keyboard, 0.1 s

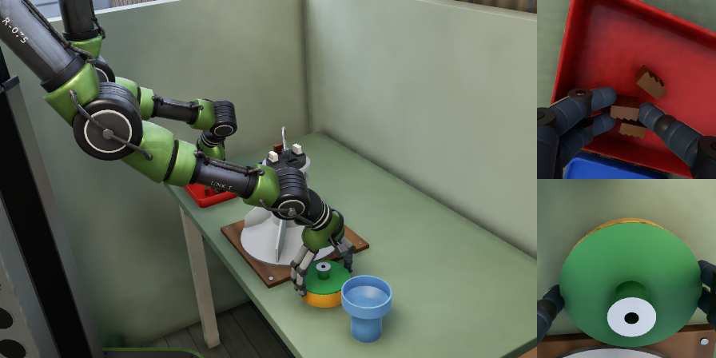R 60 715 883, 0 100 0, -89 0 -46, 100, tips 0 -57 145, 12 60 147, -12 60 147. L -210 731 1343, 0 100 0, -68 0 74, 17, tips 0 17 145, 12 -17 147, -12 -16 147. Base. Camera 759, -4 47 88, 100 8 0

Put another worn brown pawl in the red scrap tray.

R> x15 L> z6 thumb 0 1 0 index 0 -2 0 middle 0 -1 0
